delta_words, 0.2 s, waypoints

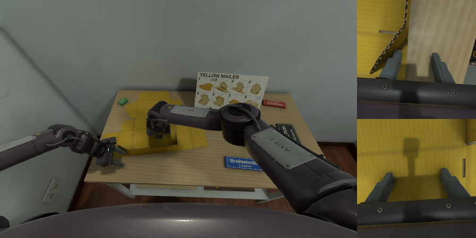R -99 702 408, -4 94 35, 99 0 12, 80. L -274 691 261, 43 90 5, 12 0 -99, 50. Base. Head 0 54. Camera 720, 0 81 58, 100 0 0

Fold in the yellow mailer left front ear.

R right 1 down 13 tipaway 0 open 1 L right 13 away 24 tipaway 0 open 1 B500500500 E500500
